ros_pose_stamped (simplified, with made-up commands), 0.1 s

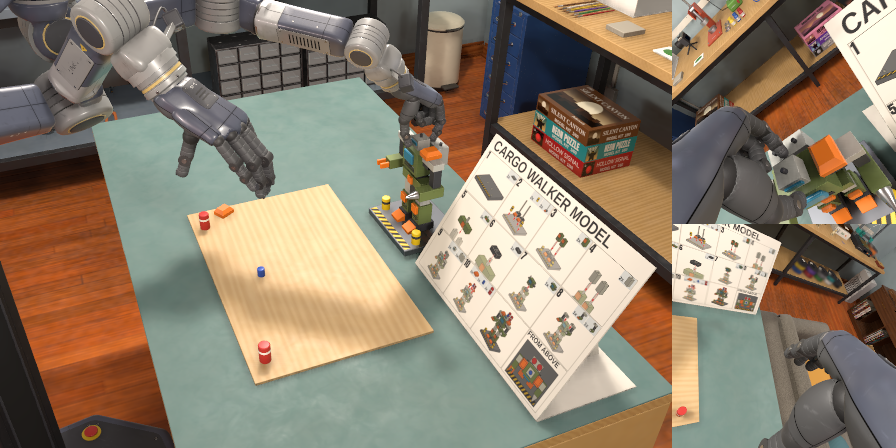R 483 -61 411, 0 0 -100, 100 0 0, 96, tips 15 -12 123, 21 106 124, 4 106 125, -13 107 122, -28 104 102. L 675 447 215, 0 0 -100, -80 -60 0, 24, tips 15 -20 124, 15 -74 125, 7 -44 75, -10 -40 66, -22 -39 60. Base. Camera 827 -809 914, -20 78 -59, 97 25 -1
right_pose: {position: {x: 0.4829, y: -0.0613, z: 0.4110}, orientation: {x: -0.707, y: -0.707, z: 0.002, w: 0.000}}
right_gripper: {position: 0.0960}
right_thumb: {thumb_x: 0.0149, thumb_y: -0.0120, thumb_z: 0.1231}
right_index: {index_x: 0.0211, index_y: 0.1056, index_z: 0.1242}
right_middle: {middle_x: 0.0039, middle_y: 0.1063, middle_z: 0.1253}
right_ring: {ring_x: -0.0126, ring_y: 0.1067, ring_z: 0.1216}
right_little: {little_x: -0.0282, little_y: 0.1044, little_z: 0.1022}
left_pose: {position: {x: 0.6754, y: 0.4474, z: 0.2154}, orientation: {x: 0.896, y: -0.444, z: 0.001, w: 0.001}}
left_gripper: {position: 0.0241}
left_thumb: {thumb_x: 0.0150, thumb_y: -0.0199, thumb_z: 0.1244}
left_index: {index_x: 0.0154, index_y: -0.0742, index_z: 0.1253}
left_middle: {middle_x: 0.0066, middle_y: -0.0438, middle_z: 0.0745}
left_ring: {ring_x: -0.0100, ring_y: -0.0403, ring_z: 0.0662}
left_little: {little_x: -0.0217, little_y: -0.0395, little_z: 0.0596}
base: {forward: 0.0000, left: 0.0000, turn_left: 0.000}

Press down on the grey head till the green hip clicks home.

left_pose: {position: {x: 0.6754, y: 0.4472, z: 0.2149}, orientation: {x: 0.896, y: -0.444, z: 0.001, w: 0.000}}
left_gripper: {position: 0.0243}
left_thumb: {thumb_x: 0.0152, thumb_y: -0.0197, thumb_z: 0.1245}
left_index: {index_x: 0.0154, index_y: -0.0744, index_z: 0.1253}
left_middle: {middle_x: 0.0066, middle_y: -0.0438, middle_z: 0.0746}
left_ring: {ring_x: -0.0100, ring_y: -0.0403, ring_z: 0.0668}
left_little: {little_x: -0.0215, little_y: -0.0394, little_z: 0.0596}
base: {forward: -0.0001, left: 0.0000, turn_left: 0.000}
